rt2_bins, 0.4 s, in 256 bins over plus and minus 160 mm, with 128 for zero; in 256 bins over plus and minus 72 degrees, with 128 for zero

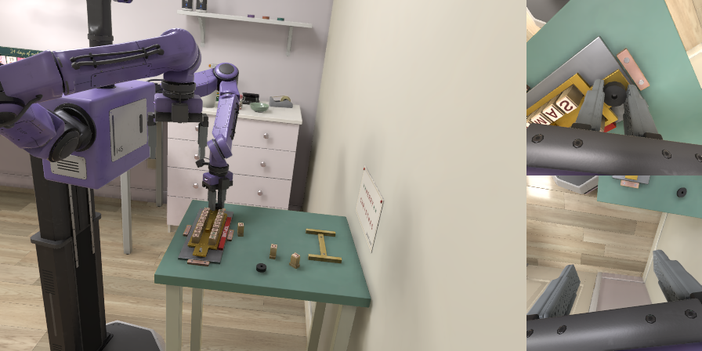R 391 -250 372, 0 0 -100, 87 48 0, 94. L 353 170 38, 0 0 -100, 58 81 0, 28. Base. Camera 730 -1012 666, -17 91 -38, 97 22 10

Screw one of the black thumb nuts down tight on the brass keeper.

0 128 128 128 128 128 128 0 127 128 128 128 128 128 153 128 128 128
